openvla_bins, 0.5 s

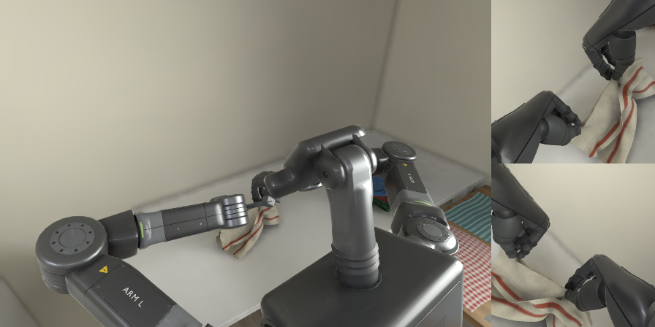R 40 119 894, -20 71 68, -72 -58 40, 0, tips 15 38 125, 21 51 125, 6 50 126, -12 47 122, -28 49 109. L -59 178 833, -4 73 69, 34 65 -68, 0, tips 15 -40 125, 22 -51 126, 2 -48 125, -13 -47 122, -27 -49 109. Base. Camera 675, -5 -86 -51

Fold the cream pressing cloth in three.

122 137 143 112 138 114 0 128 128 128 128 128 128 128 128 128 128 128 128 128 128 128 122 133 139 115 130 123 0 128 128 128 128 128 128 128 128 128 128 128 128 128 128 128 128 128 128
